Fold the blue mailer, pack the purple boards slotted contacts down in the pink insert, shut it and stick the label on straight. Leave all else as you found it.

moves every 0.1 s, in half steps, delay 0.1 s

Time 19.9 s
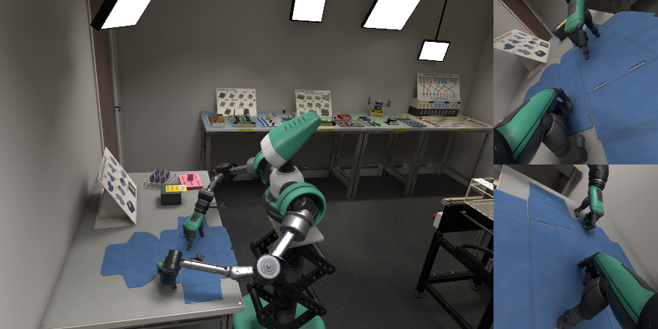C523 R459745589499600500454499411072t515487622i515604624m506544575r490540566l479539560e485703694 L443746528497600506538507408036t515490608i516421607m506456574r490460566l479461560e532707501

Rt502505501 L496506509t502500498
Rt503504501i500504498 L498504507t502499497
Rt502505501 L497498503t501498497
Rt501505501 L497492503
Rt504504502 L497486503t500499498
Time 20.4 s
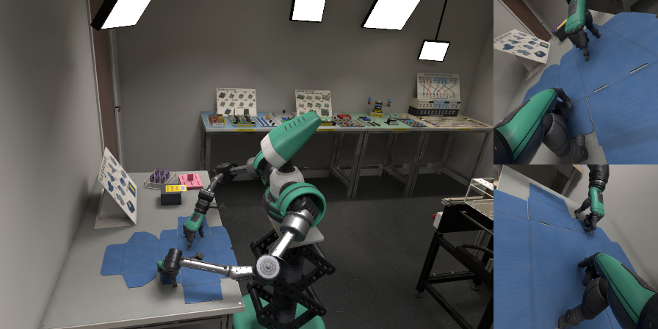C523 R459745589499600499454499411071t513488621i515605624m506544575r490540566l479539560e486703694 L442746529498600506538507408033t516487608i516421607m506456574r490460566l479461560e532707502

Rt506504502i501504498 L497482505t500499498
Rt502505502 L496478507t500498498
Rt506504501i502505498 L493472512
Rt505504501 L492468517t500498498e493486496
Re501500502 L492466523
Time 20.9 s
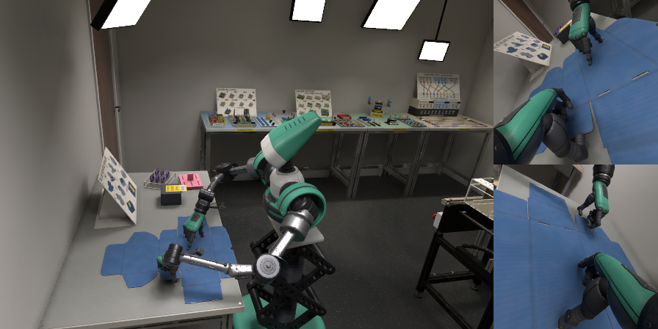C523 R459745589499600500453499412072t513487621i515605624m506544575r490540566l479539560e486703694 L442740530497600506538507408033t516486607i516421607m506456574r490460566l479461560e531705501

Rt504504502 L491466529t500497497
Rt505504502 L489466536
Rt503504502 L488472540
Rt501505501 L486480547t499498498
Rt505504501i502505497 L485488552
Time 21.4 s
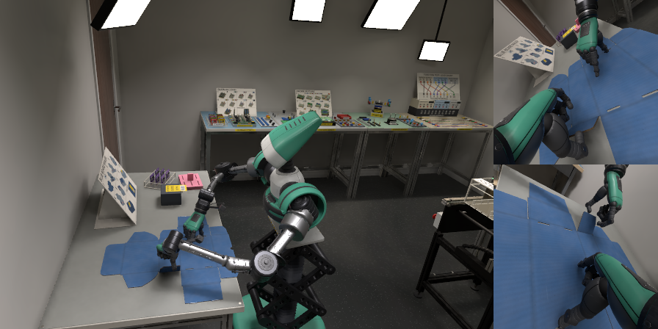C523 R459745589499600500453499412072t513488622i515605624m506544575r490540566l479539560e485702694 L441731537497600506538507408029t517483606i516421607m506456574r490460566l479461560e528703501

Ri502506497 L485496554t499501499
Rt504504501 L485502554
Rt505503501 L485510552
Rt501504501i501506497 L485514552t499503500
Ri501506497 L484522550t499504500
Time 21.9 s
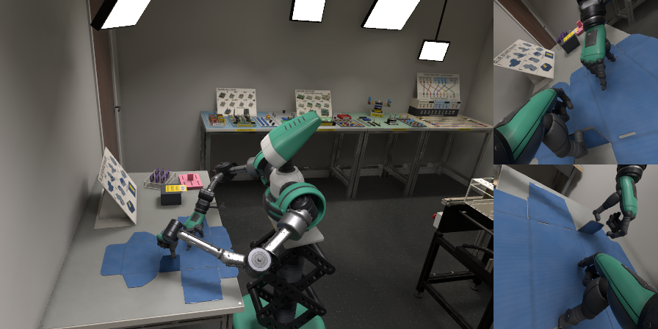C523 R459745589499600500453499412071t514488621i516606624m506544575r490540566l479539560e485702694 L438729550498600506538507408028t516482606i516421607m506456574r490460566l479461560e524703505

Rt504503502 L486528549t499504500
Ri501507497 L489538538
Rt506503501 L491544527
Rt504504501 L493544514t500502499
Rt500504501i500506497 L496540507
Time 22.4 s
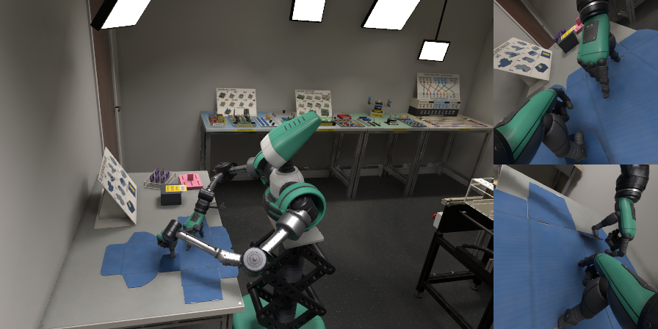C523 R459745589499600500453500412073t514488622i516607623m506544575r490540566l479539560e485702694 L436738560498600507538507408031t515485607i516421607m506456574r490460566l479461560e521707511

Rt504504501i500506497 L499536498
Rt502504502 L500528494
Rt505504501i501506497 L502490477
Rt501504501i501506497 L507442455e507472471
Rt505504501i501506497 L509410433
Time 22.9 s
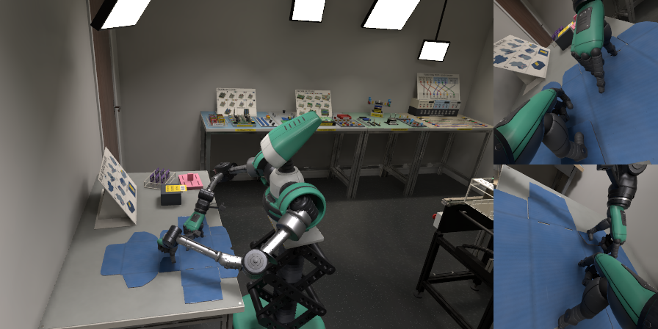C523 R459745589499600500453500412072t514488622i515607623m506544575r490540566l479539560e485702694 L436741558498600507538507408031t515485607i516421607m506456574r490460566l479461560e522709511

Rt503504501 L513406424t501501499
L524422417t501500500
Rt505504502 L540442415
Rt505504502 L568466435
L596486464
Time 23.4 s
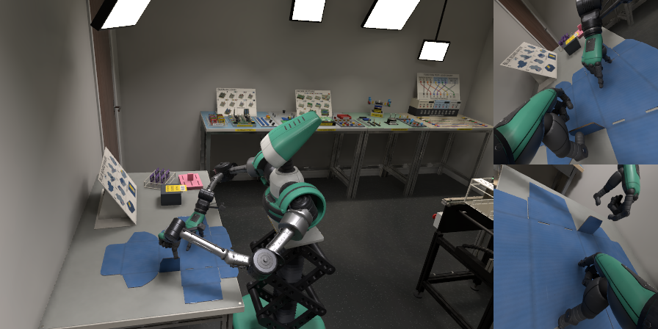C523 R459745589499600500453500412073t514488622i515607623m506544575r490540566l479539560e485702694 L446720537497600507538508408031t516485607i516421607m506456574r490460566l479461560e531700498

Rt504504501 L614504486e607498443
Rt500504501 L619516495e618488446
Rt504504501 L615530498
L612546499501500498500
Rt505504501 L608558500
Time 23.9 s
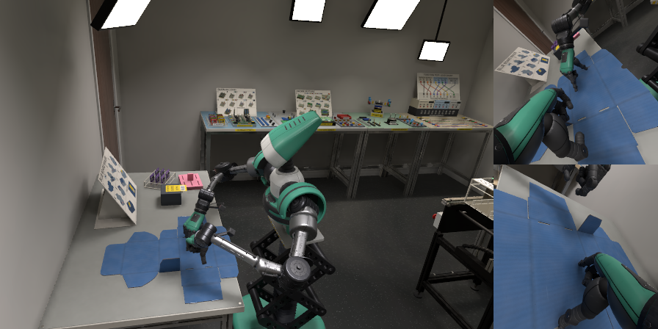C523 R459745589499600500453500412073t514488621i515608623m506544575r490540566l479539560e485702694 L473723535496600506538507408031t516485607i516421607m506456574r490460566l479461560e554698487

L604564501
Rt501504502 L585576500
L560586499
Rt504504501 L533582500
Ri501505497 L512566499
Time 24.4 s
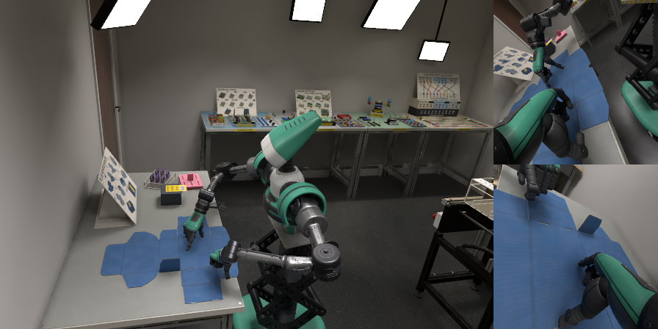C523 R459745589499600500453500412073t513488622i515608623m506544575r490540566l479539560e485702694 L494742536497600506538507408031t516485607i516421607m506456574r490460566l479461560e577680482

Rt505504501 L500540500
Rt503504501
Rt505504502
Ri501504498
hold
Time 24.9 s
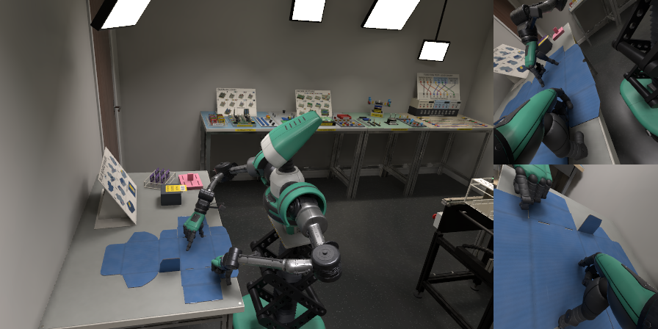C523 R459745589499600500453500412073t514488621i515608623m506544575r490540566l479539560e485702694 L495747536497600505538506408030t516484607i516421607m506456574r490460566l479461560e578681482

L496510507
Rt501504501 L492504519
Rt505504501 L490504525
L490504525
Rt503504502 L492504519
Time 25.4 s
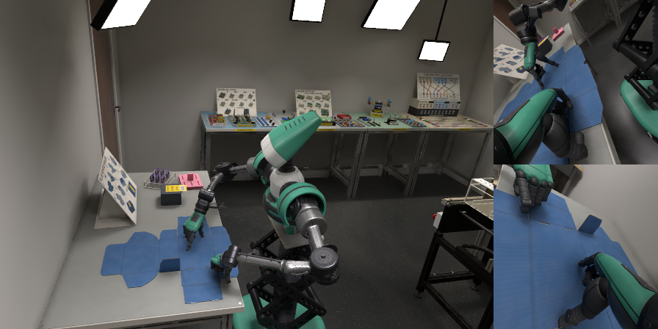C523 R459745589499600500453500412073t514488621i515608623m506544575r490540566l479539560e485702694 L494747539497600505538506408031t516485607i516421607m506456574r490460566l479461560e577684482

Rt504504502
L498502507t500499500
Rt501505501 L498498507
Rt505504501 L496492507t500498500
L496486509
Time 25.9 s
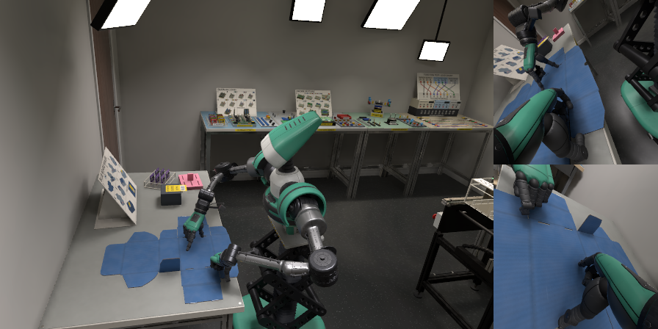C523 R459745589499600500453500412073t513487621i515607623m506544575r490540566l479539560e485702694 L493746540497600506537506407033t516487608i516421607m506456574r490460566l479461560e576686483

L496480509t500496498
Rt501505502 L497476511
Rt504505502 L495472514t501495497
Rt506505502 L493466520t501494497
Rt505505501 L493464527
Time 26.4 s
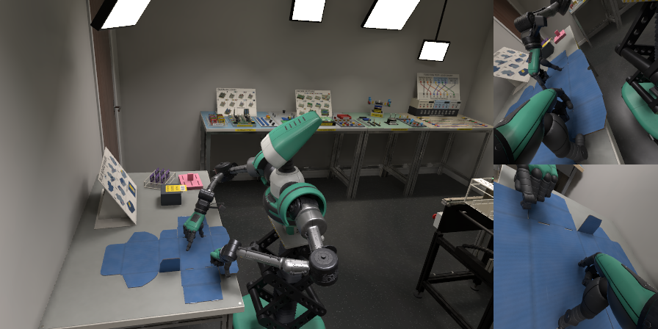C523 R459745588499600500453500412073t513487621i515607623m506544575r490540566l479539560e485702694 L493740541497600506537506407033t516487608i516421607m506456574r490460566l479461560e576685482

Rt503505501 L492464533t501494496
Rt505505501 L489468538t500493496
Rt501505502 L487474545e476526502
L487482551e469536506
Rt506504502 L485490554t500498499
